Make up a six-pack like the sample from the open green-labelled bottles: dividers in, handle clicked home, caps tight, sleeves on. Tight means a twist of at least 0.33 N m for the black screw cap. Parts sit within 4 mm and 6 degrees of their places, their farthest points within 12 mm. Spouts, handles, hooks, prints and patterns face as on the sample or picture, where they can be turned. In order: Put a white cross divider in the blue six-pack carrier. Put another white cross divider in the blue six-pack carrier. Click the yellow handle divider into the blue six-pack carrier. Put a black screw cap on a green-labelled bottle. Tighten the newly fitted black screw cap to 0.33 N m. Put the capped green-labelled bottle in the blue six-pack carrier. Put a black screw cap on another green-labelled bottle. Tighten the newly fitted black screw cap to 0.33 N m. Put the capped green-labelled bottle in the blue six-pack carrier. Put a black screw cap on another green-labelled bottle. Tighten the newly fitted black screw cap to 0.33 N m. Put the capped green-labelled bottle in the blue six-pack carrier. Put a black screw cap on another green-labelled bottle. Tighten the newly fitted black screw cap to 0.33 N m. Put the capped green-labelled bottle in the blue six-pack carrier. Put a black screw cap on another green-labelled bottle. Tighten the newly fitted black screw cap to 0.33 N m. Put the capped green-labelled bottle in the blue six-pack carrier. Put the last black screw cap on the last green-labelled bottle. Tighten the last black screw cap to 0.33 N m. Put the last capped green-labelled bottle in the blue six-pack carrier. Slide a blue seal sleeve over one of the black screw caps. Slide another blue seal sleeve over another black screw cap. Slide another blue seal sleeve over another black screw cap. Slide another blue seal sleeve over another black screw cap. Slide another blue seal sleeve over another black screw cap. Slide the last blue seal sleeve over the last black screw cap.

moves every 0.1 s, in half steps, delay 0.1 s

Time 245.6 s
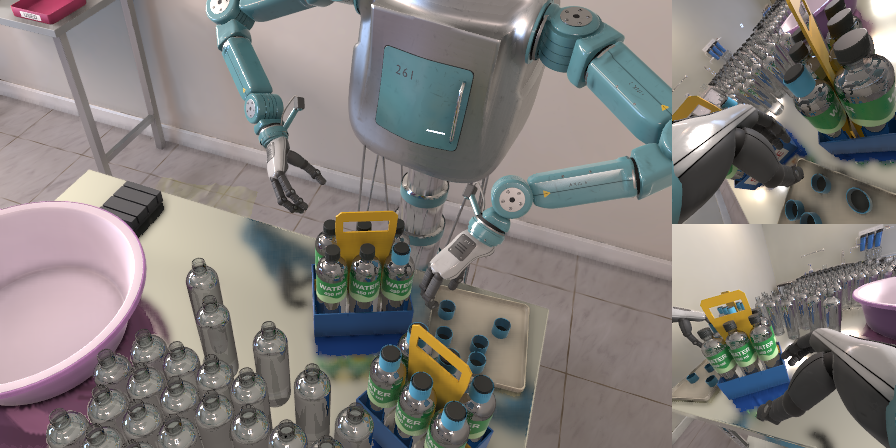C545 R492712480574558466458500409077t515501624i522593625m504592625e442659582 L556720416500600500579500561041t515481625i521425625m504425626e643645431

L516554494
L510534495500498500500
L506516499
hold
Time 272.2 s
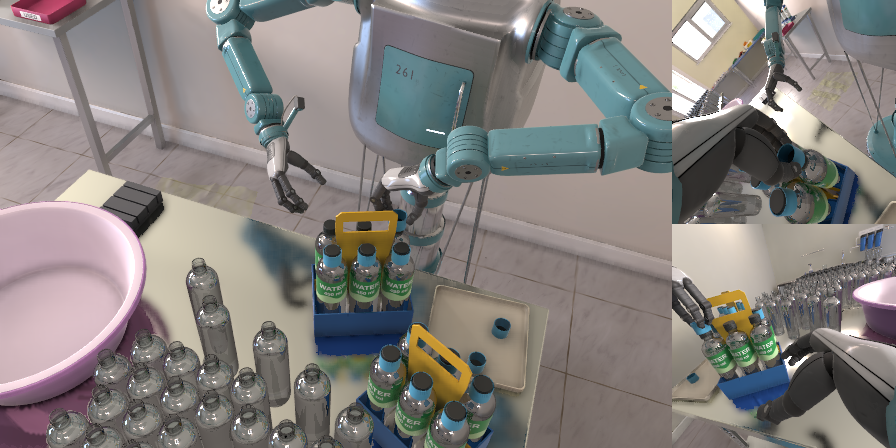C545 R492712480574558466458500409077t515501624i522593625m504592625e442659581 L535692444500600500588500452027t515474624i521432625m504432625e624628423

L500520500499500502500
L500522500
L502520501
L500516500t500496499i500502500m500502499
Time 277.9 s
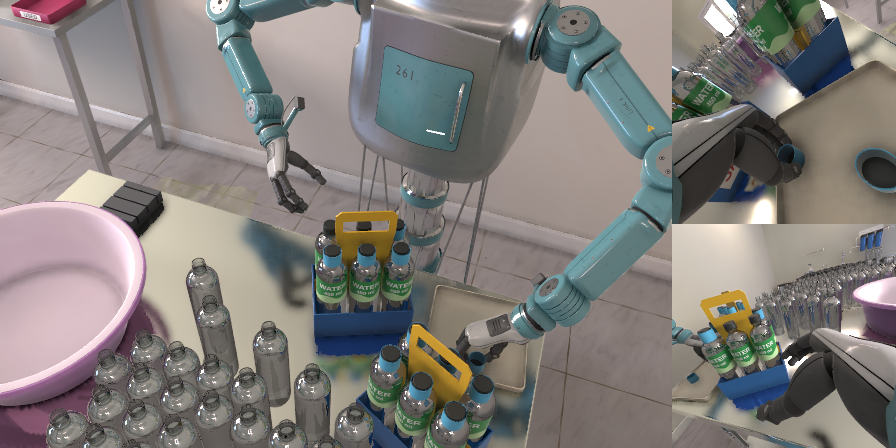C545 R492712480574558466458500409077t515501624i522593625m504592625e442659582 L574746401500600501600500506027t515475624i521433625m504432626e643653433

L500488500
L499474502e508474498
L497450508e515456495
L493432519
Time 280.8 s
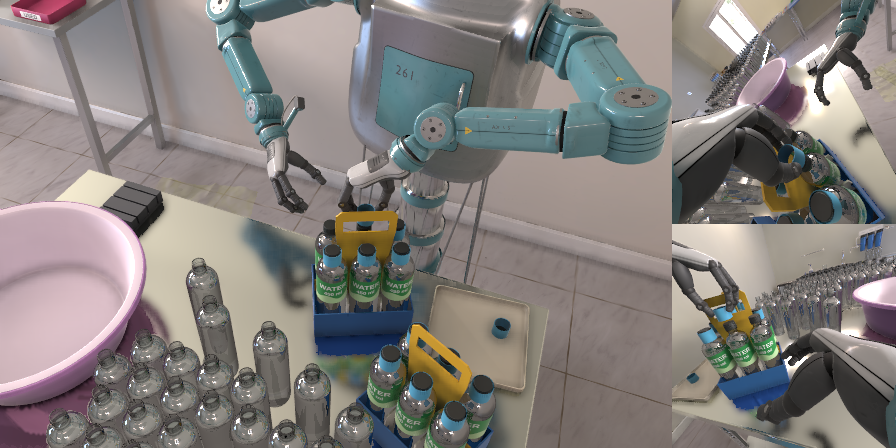C545 R492712480574558466458500409077t515501624i522593625m504592625e442659582 L519688443500600500600500508027t515475624i521433625m504433626e611624423

L500500500
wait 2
L500502500
L498506499
L498510499
L500512500
L500514500
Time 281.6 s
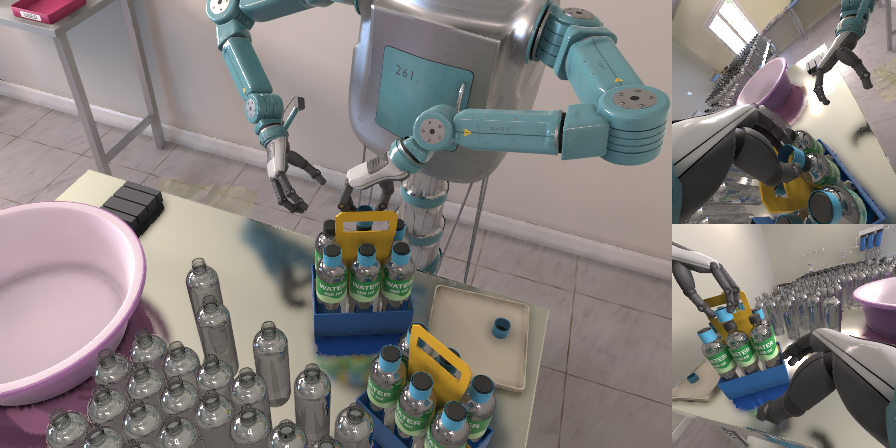C545 R492712480574558466458500409077t515501624i522593625m504592625e442659582 L518690443500600500600500508027t515475624i521433625m504433626e610625422

L500512500
L500510500
hold
hold
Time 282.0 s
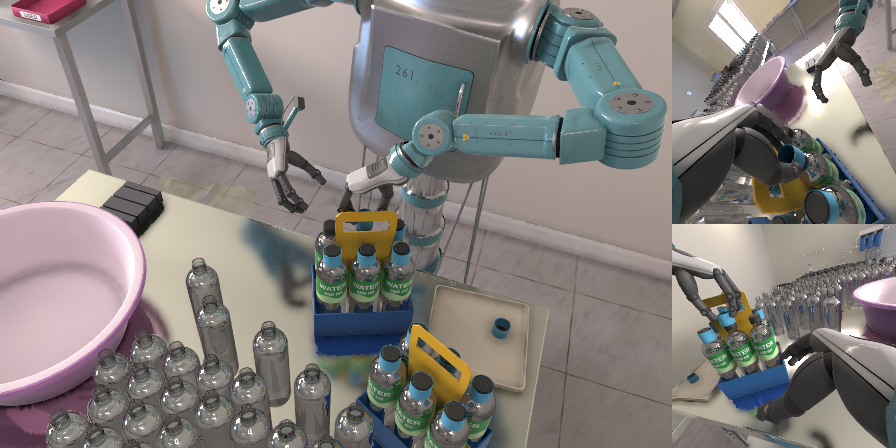C545 R492712480574558466458500409077t515501624i522593625m504592625e442659582 L518692443500600500600500508027t515475624i521433625m504433626e610626422

hold
L500506500
L500512500
L500520500498498499500
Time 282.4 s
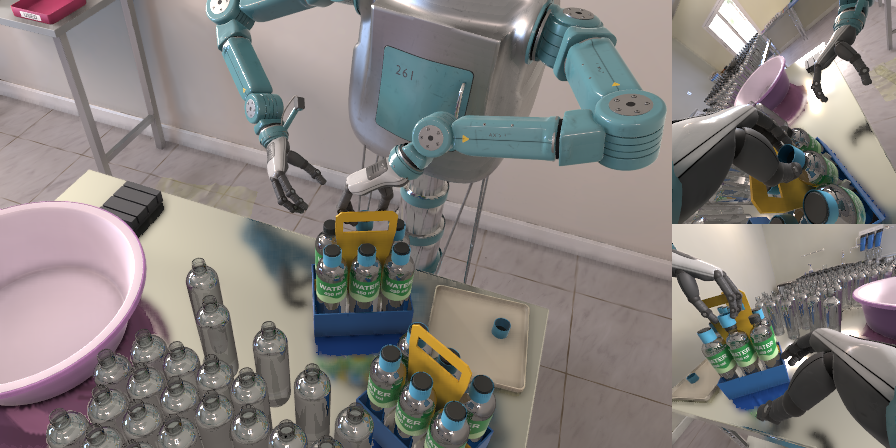C545 R492712480574558466458500409077t515501624i522593625m504592625e442659582 L518693443500600500600500508027t515475624i521433625m504433626e610627422

L500522500
L500520500
L500516500t500496500m500502499
Lt500499500i500501500m500501500
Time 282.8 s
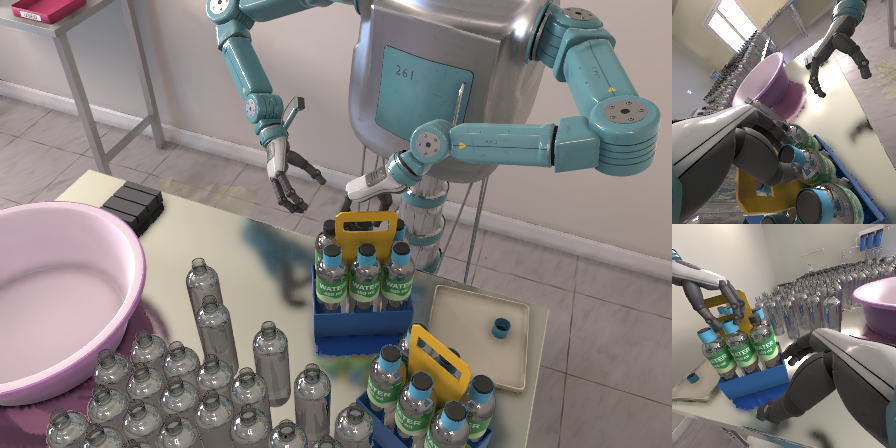C545 R492712480574558466458500409077t515501624i522593625m504592625e442659582 L518697443500600500600500508028t515476624i521433625m504433626e609630422

L498502499500502500500t500501500i500499500m500499500
Li500498500m500498500
L500500500500500500500t500501500i500498500m500498500
Lt500502500i500497500m500497500
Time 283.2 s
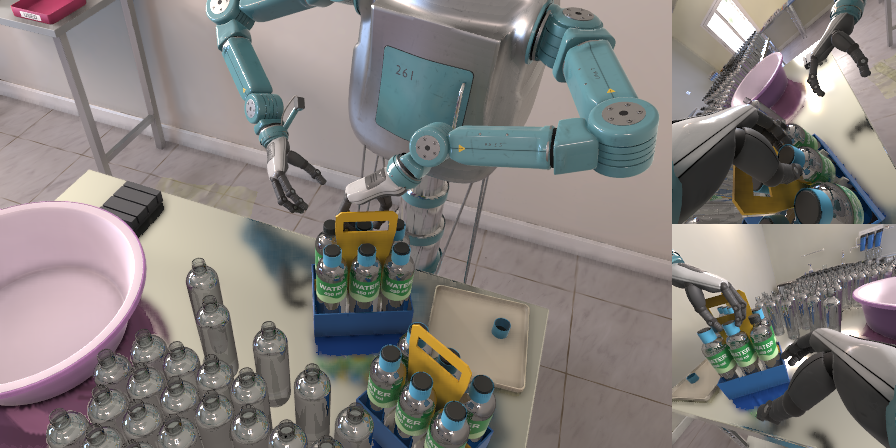C545 R492712480574558466458500409077t515501624i522593625m504592625e442659582 L518698443500600500600500508031t515477624i521431625m504431626e609630422

Lt500503500i500497500m500497500
Lt500502500i500496500m500496500
hold
L500498500t500501500
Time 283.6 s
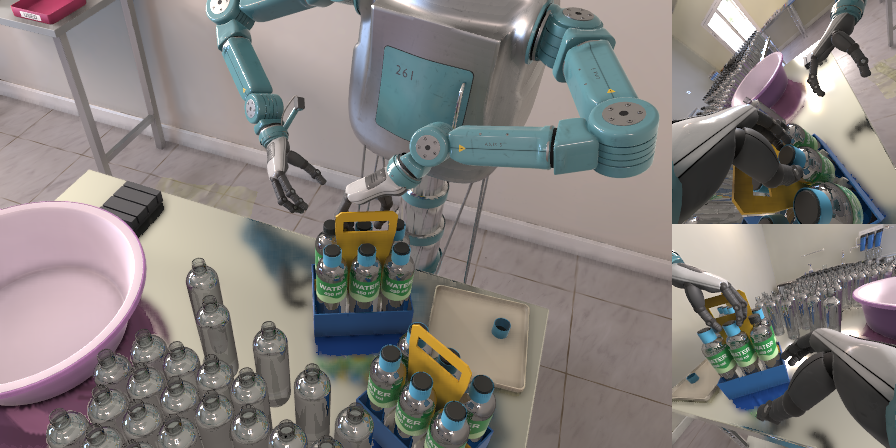C545 R492712480574558466458500409077t515501624i522593625m504592625e442659582 L518698443500600500600500508037t515479624i521427625m504426626e609630422

L500488500
L502474501t500502500i500499500m500499499e502480501
L514458504e519466500
L532444509i500499500m500499500
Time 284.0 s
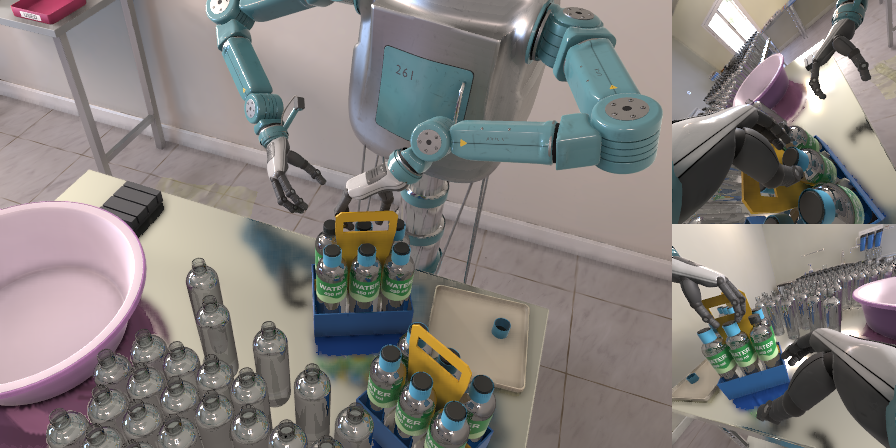C545 R492712480574558466458500409077t515501624i522593625m504592625e442659582 L519693443500600500600500508040t515481624i521426625m504425625e610626422

L555438514
L571436515
L583450508501496498500
L589468495501492498500
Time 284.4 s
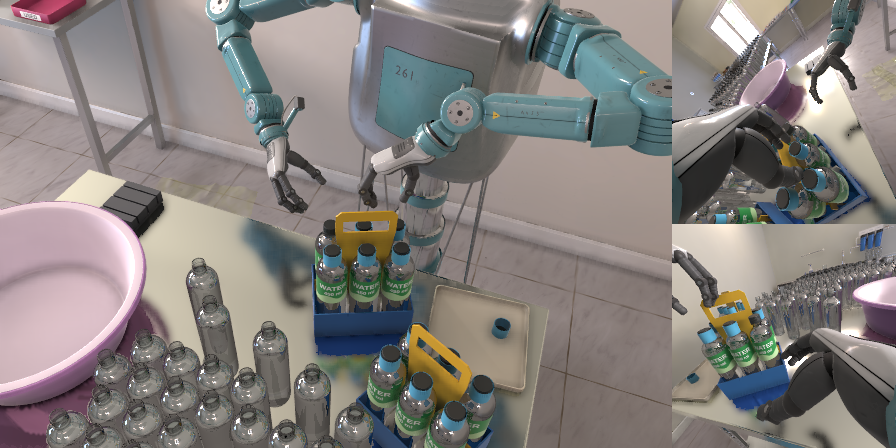C545 R492712480574558466458500409077t515501624i522593625m504592625e442659582 L533680446500600499600500509041t515481624i521426625m504425625e626620424

L587500475501490498500
L583528458501486498500e597520531
L577546450501484498500e581528533
L572554446500482500500e576528537
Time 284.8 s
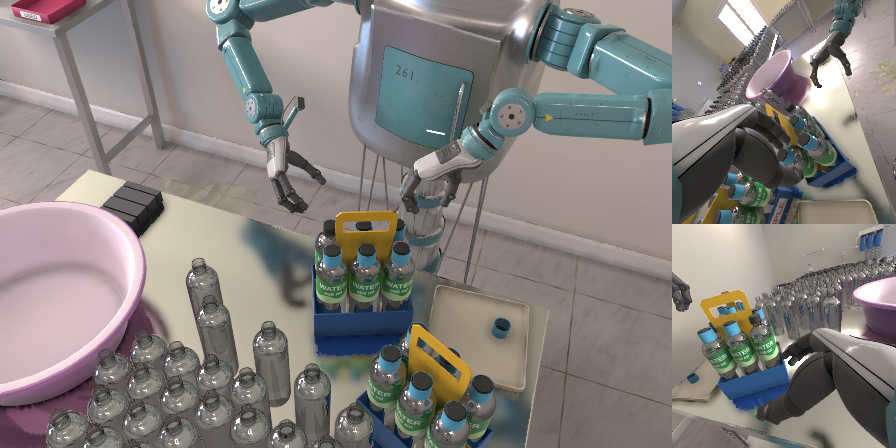C545 R492712480574558466458500409077t515501624i522593625m504592625e442659582 L551684438500600500598500519041t515481624i521426625m504425625e646624431

L569560447500482500500e568534539
L569562451500482500500e561530539
L568566456498482499500
L567570462498482499500
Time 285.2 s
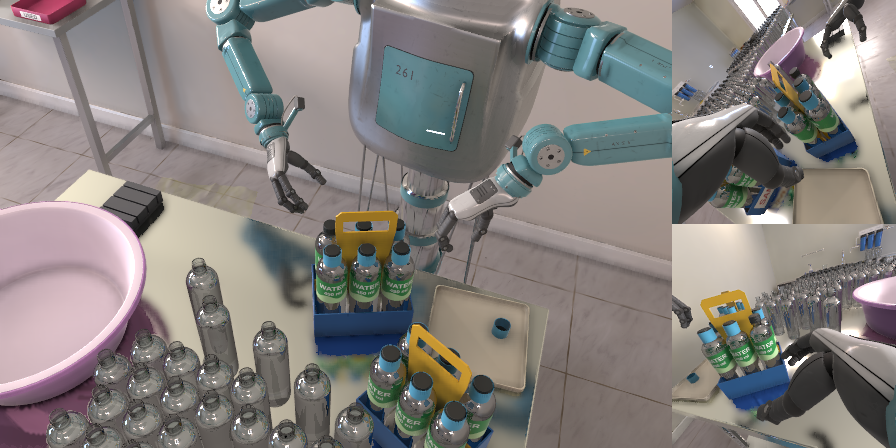C545 R492712480574558466458500409077t515501624i522593625m504592625e442659582 L566697428500600500595500532041t515481624i521426625m504425625e659630439

L563576472501480498500
L562580478500480500500
L560584484500482500500
L560584488500482500500
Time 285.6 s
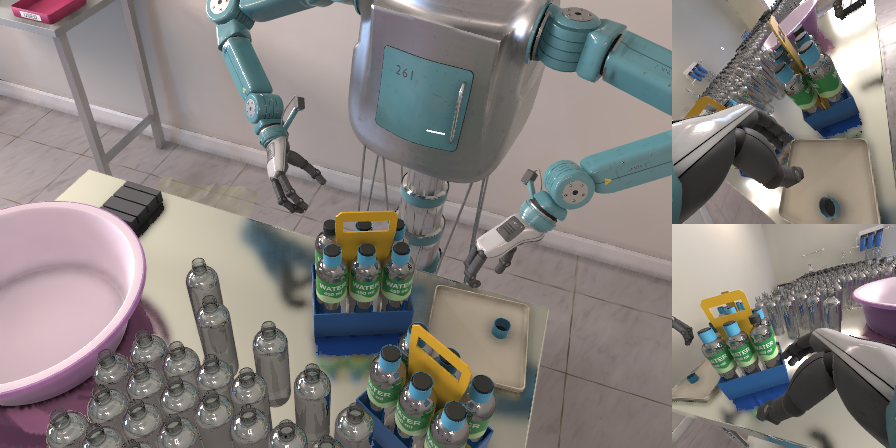C545 R492712480574558466458500409077t515501624i522593625m504592625e442659582 L579714423500600500590500544041t515481624i521426625m504425625e665635445

L556580491498482499500
L548570492498484499500
L534550495500488500500
L521530497
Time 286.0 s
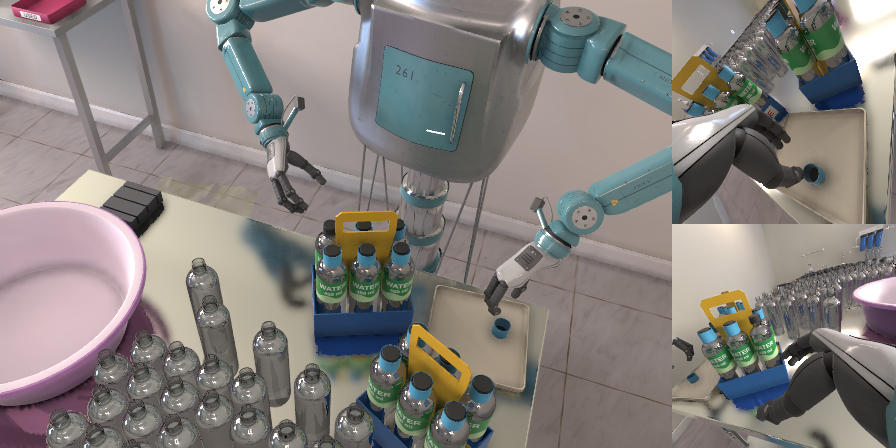C545 R492712480574558466458500409077t515501624i522593625m504592625e442659582 L589729421500600500584500554041t515481624i521426625m504425625e667638447

L508514498500496500500
hold
L500500500
hold
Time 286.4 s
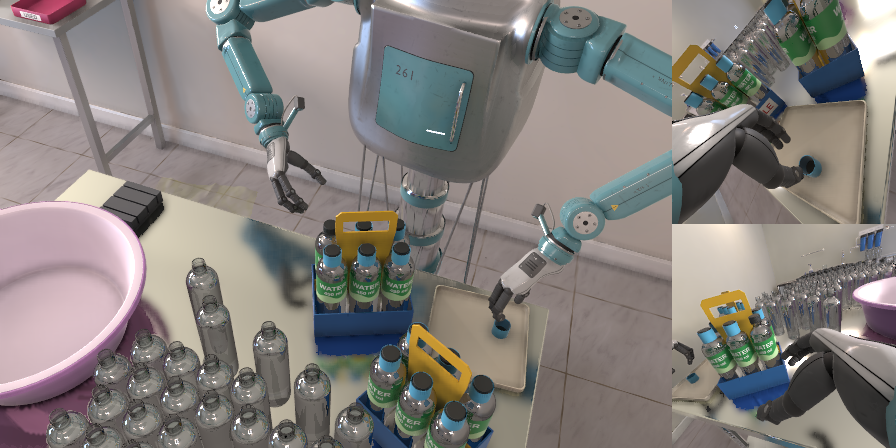C545 R492712480574558466458500409077t515501624i522593625m504592625e442659582 L590730421500600500583500556041t515481624i521426625m504425625e667638447

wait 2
L500508500
L500520500
L498532499
L498538499
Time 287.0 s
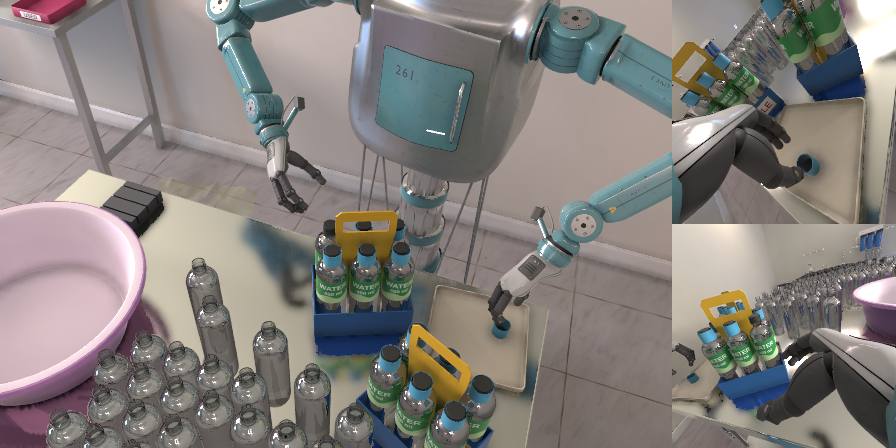C545 R492712480574558466458500409077t515501624i522593625m504592625e442659582 L590734421500600500583499556041t515481624i521426625m504425625e665640446

L498538499
L500534500
L501530498
L500528500t500497500i500503500m500503500
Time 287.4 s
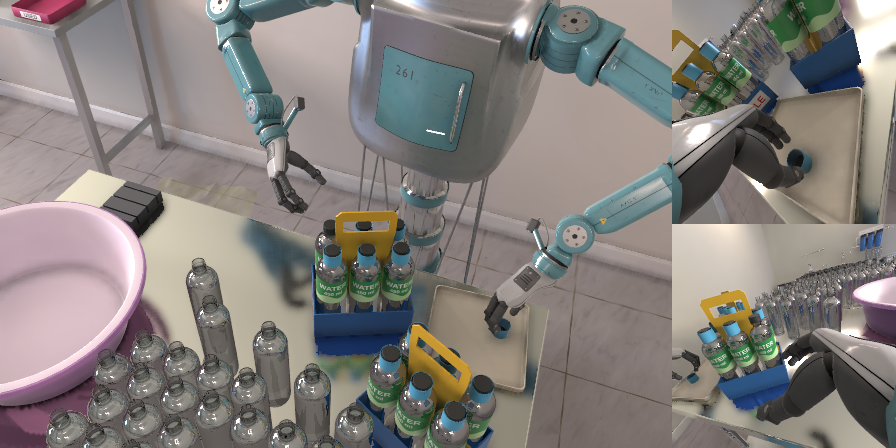C545 R492712480574558466458500409077t515501624i522593625m504592625e442659582 L590742421500600500583499556041t515481624i521426625m504425625e662644444

L500526500t500495500i500505500m500505500
L500520500t500495500m500505500
L500512500500502500500t500496500i500505500m500505500
Lt500496500i500505500m500505500
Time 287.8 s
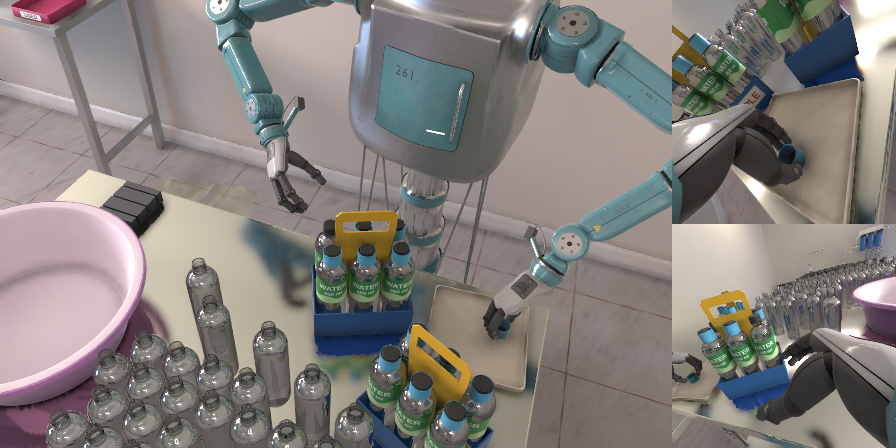C545 R492712480574558466458500409077t515501624i522593625m504592625e442659582 L590746421500600500583500555030t515476624i521431625m504430625e661646443

Lt500499500i500505500m500505500
Lt500498500i500501500m500501500
Lt500494499i500501499m500500499
hold
Lt500493499i499504499m500503499
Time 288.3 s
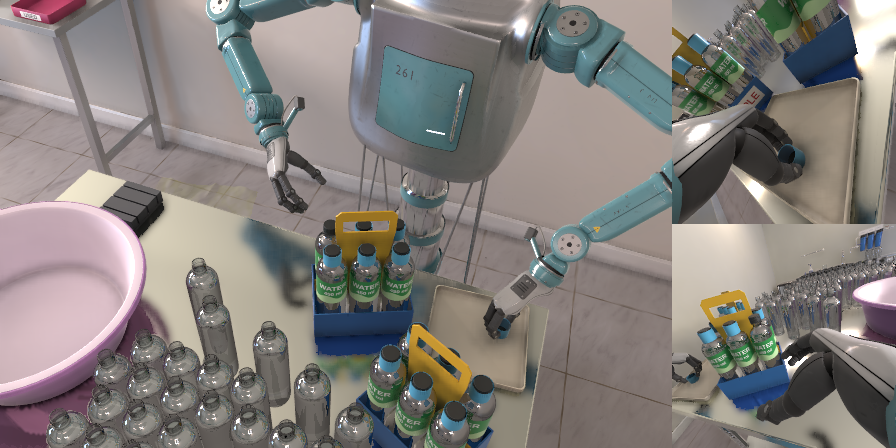C545 R492712480574558466458500409077t515501624i522593625m504592625e442659582 L590746421500600500584500555028t515476624i522432625m504432625e661646443

hold
L500498500
L500488500e501488498
L500472500e506480502
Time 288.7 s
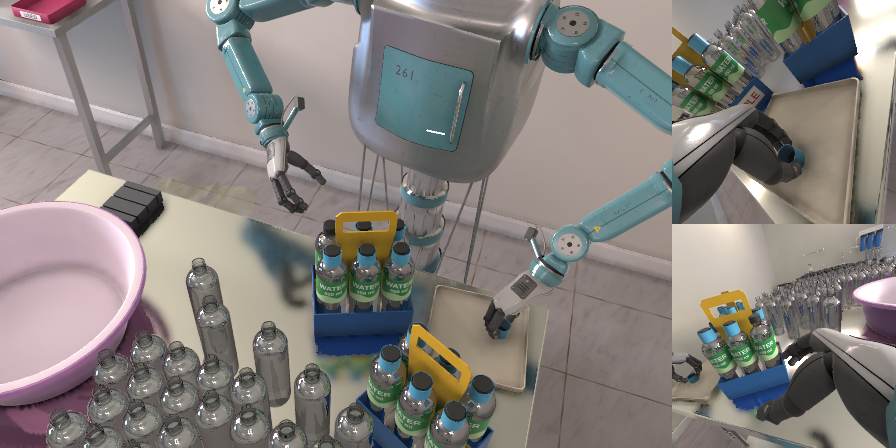C545 R492712480574558466458500409077t515501624i522593625m504592625e442659582 L590745421500600500583500555028t515475625i521433625m504432625e661646443

L490448501e514468504
L480430506
L460420510
L444418514500500500500
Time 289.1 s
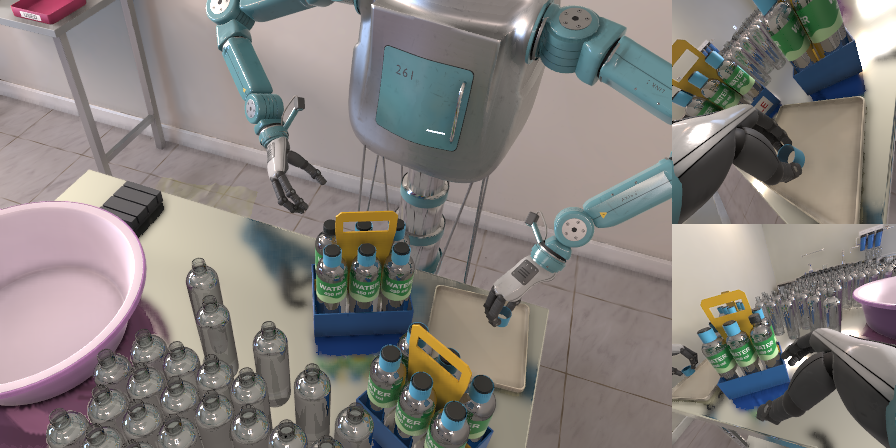C545 R492712480574558466458500409077t515501624i522593625m504592625e442659581 L586731422500600500583500555028t515475625i521433625m504432625e663639444

L435416513
L432416514
L432418514
L434418515500502500500e461478468
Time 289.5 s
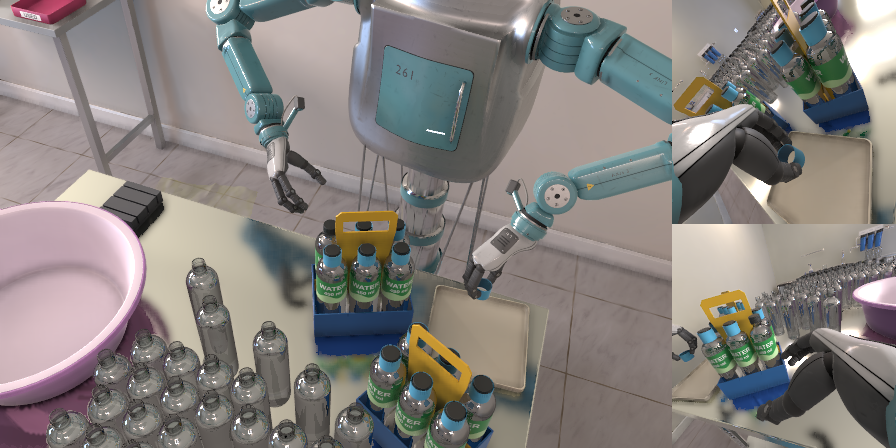C545 R492712480574558466458500409077t515501624i522593625m504592625e442659581 L572714425500600500583500555027t515475625i521433625m504432625e659636440

L434418515e456470465
L432418514
L432418514
L434418515
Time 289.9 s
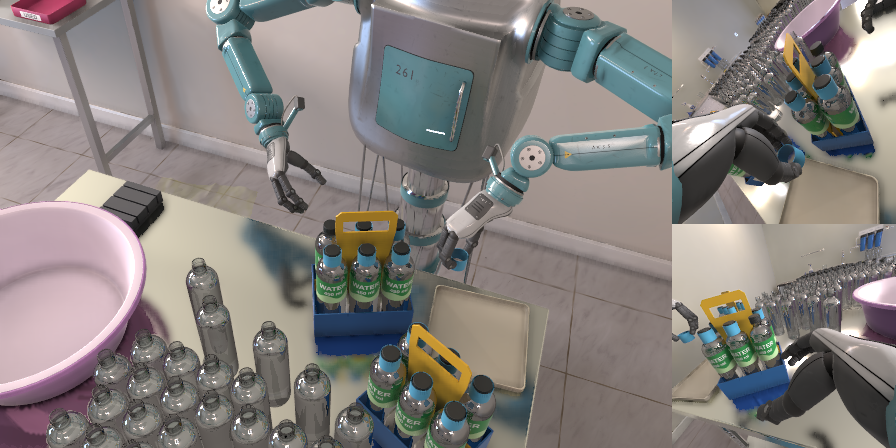C545 R492712480574558466458500409077t515501624i522593625m504592625e442659581 L558696428500600500584500555027t515475625i521433625m504432625e649630432

L434418515
L434418515500502500500
L428422516e424452478
L423430520e417452481
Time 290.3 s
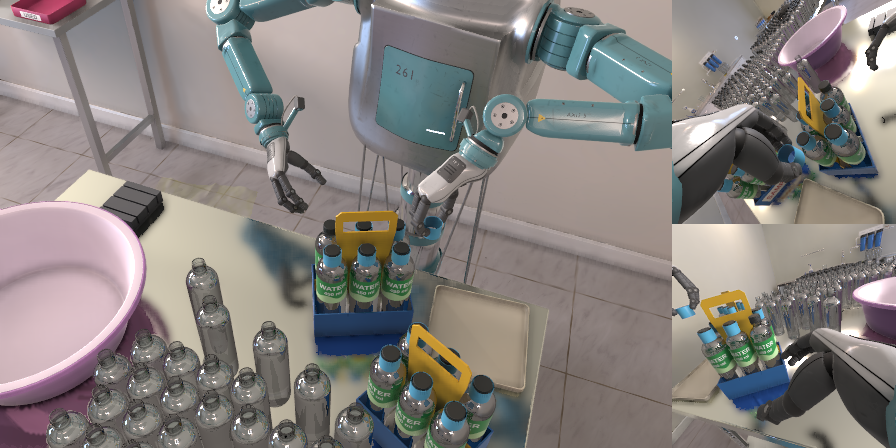C545 R492712480574558466458500409077t515501624i522593625m504592625e442659581 L543679431501600500584499554027t515475625i521433625m504432625e634621427

L413448528499502502500e408458484
L407470534
L404490539500504500500
L403508540502504501500
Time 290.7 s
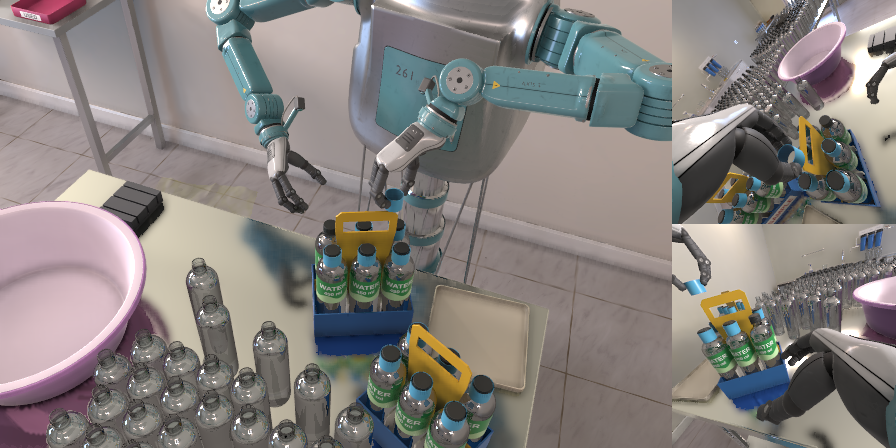C545 R492712480574558466458500409077t515501624i522593625m504592625e442659582 L524672438501600500585500552027t515475625i521433625m504432625e613615424

L407530534502504501500
L415548522499506502500e406522509
L429560507499508502500
L447562497499508502500
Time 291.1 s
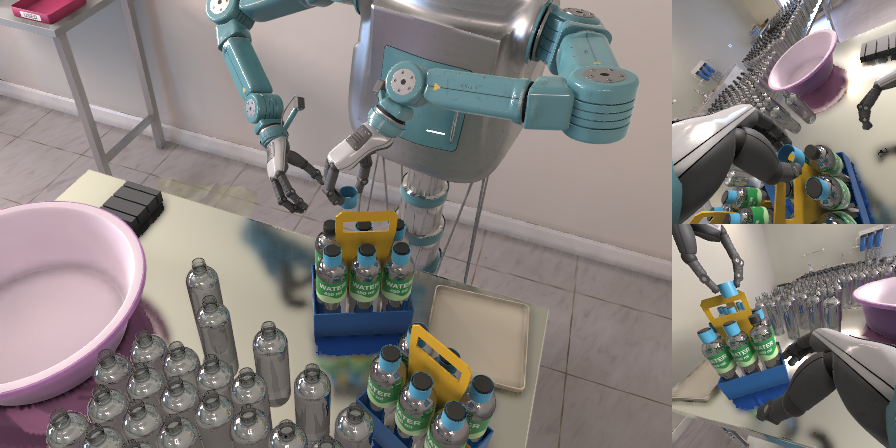C545 R492712480574558466458500409077t515501624i522593625m504592625e442659581 L506680443501600500587499549027t515475625i521433625m504432625e594619425

L473552494
L490536496
L498518499
hold
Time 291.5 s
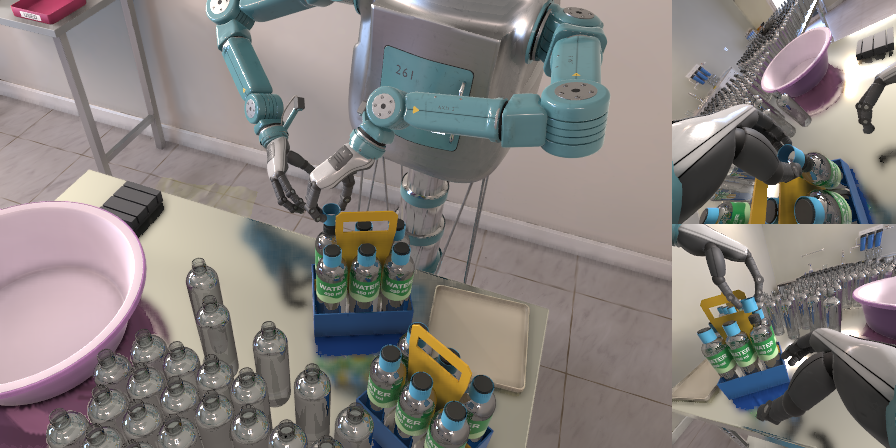C545 R492712480574558466458500409077t515501624i522593625m504592625e442659581 L502688442500600500588500547027t515475625i521433625m504432625e590625426

hold
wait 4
L500502500
L500506500
L500510500
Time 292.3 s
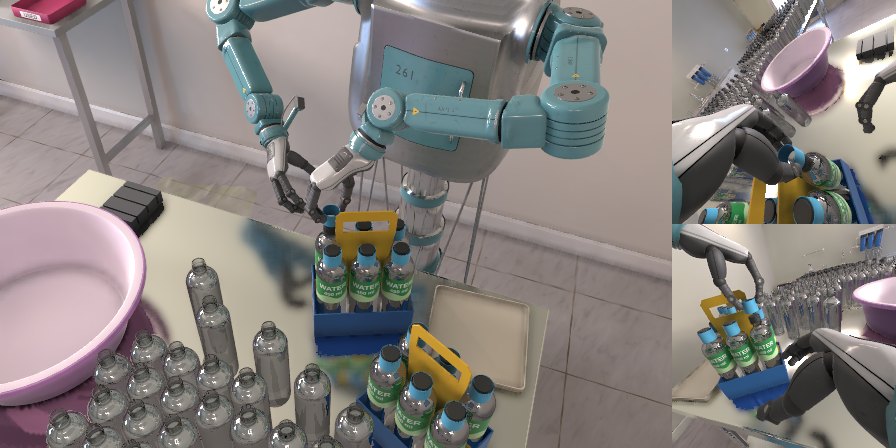C545 R492712480574558466458500409077t515501624i522593625m504592625e442659581 L502689442500600500588500547027t515475625i521433625m504432625e590625426

L500510500
L500508500
L500508500
L500510500
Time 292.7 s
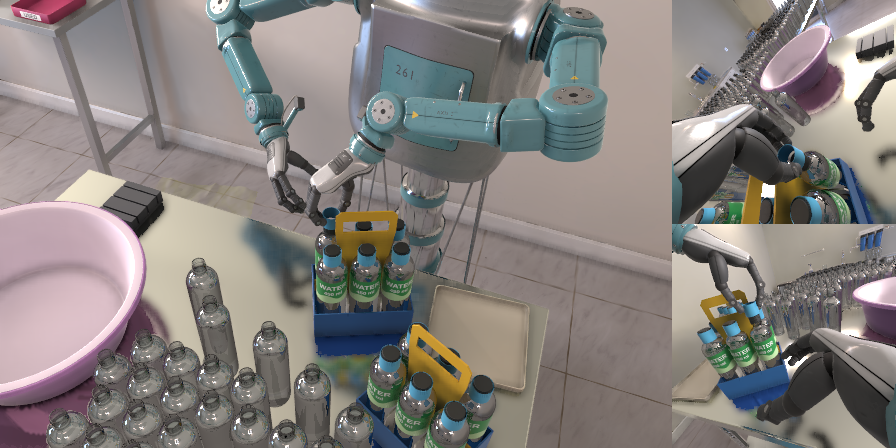C545 R492712480574558466458500409077t515501624i522593625m504592625e442659581 L502691442500600500588500547027t515475625i521433625m504432625e590626426

L500510500
L500506500
hold
hold
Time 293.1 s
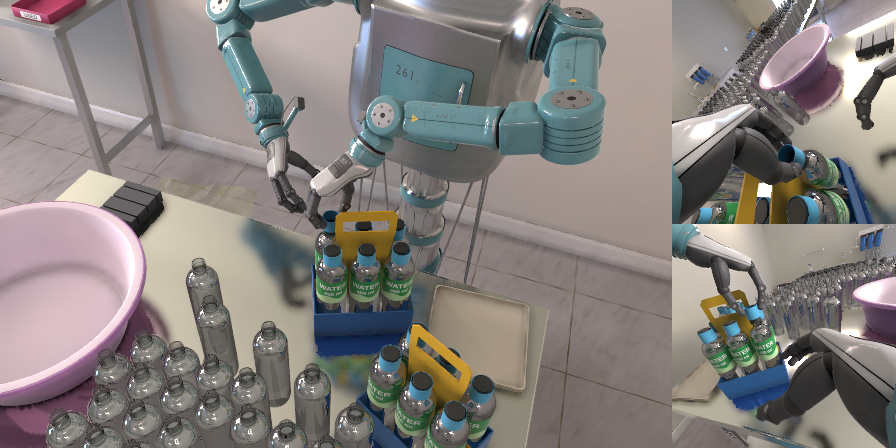C545 R492712480574558466458500409077t515501624i522593625m504592625e442659581 L502692442500600500588500547027t515475625i521433625m504432625e590627426

L500508500
L500514500
L500520500
L500522500
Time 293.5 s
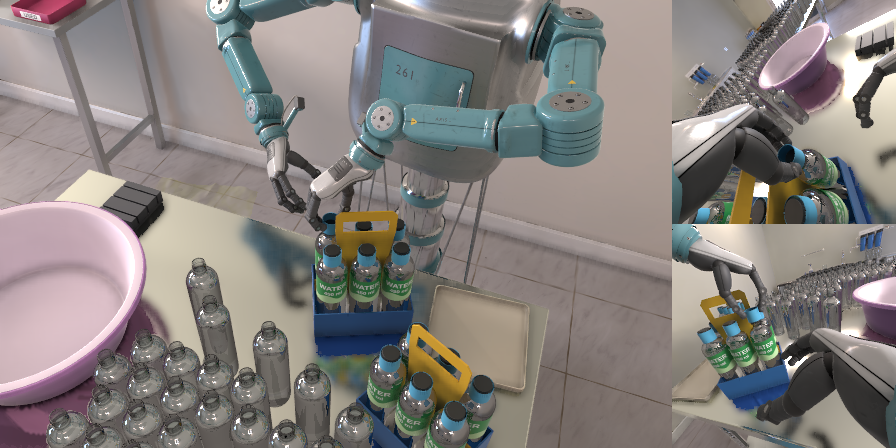C545 R492712480574558466458500409077t515501624i522593625m504592625e442659581 L502695442500600500588500547027t515475625i521433625m504432625e590629426

L500520500e497506501
L500516500t500495499i500502500m500502500
Lt500498500i500501500m500501500
L500504500t500501500i500499500m500499500
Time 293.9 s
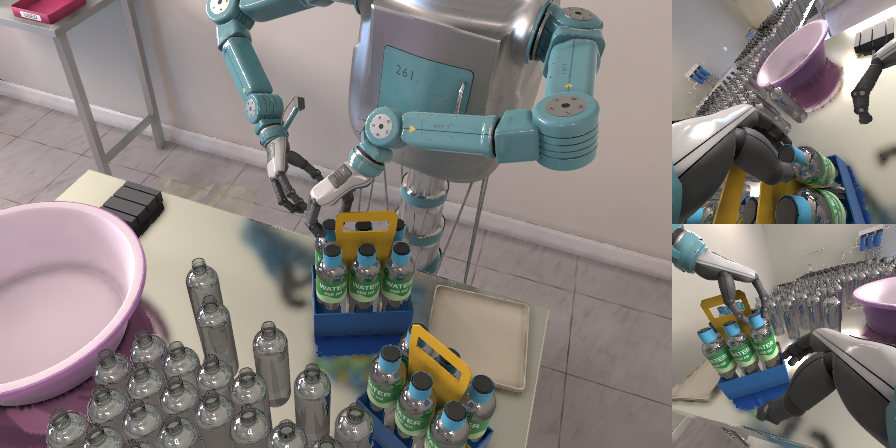C545 R492712480574558466458500409077t515501624i522593625m504592625e442659582 L502698442500600500588500547028t515476625i521433626m504432626e589630426

Lt500502500
Lt500502500i500498500m500498500
Lt500502500i500497500m500497500
Lt500504500i500495500m500495500
